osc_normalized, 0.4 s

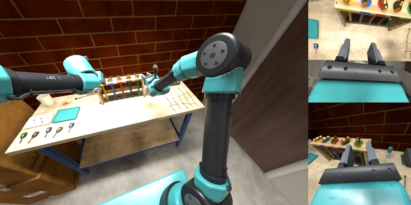R 714 -186 247, 95 32 0, 32 -95 0, 34. L 632 109 300, 65 -9 -75, -13 -99 1, 48. Camera 48 -27 626, 69 -23 -69, -32 -95 0

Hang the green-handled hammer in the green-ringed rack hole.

[-0.187, -0.127, 0.075, 0.000, 0.000, 0.000, 0.27, -0.001, 0.000, 0.000, 0.000, 0.000, 0.000, -0.02]
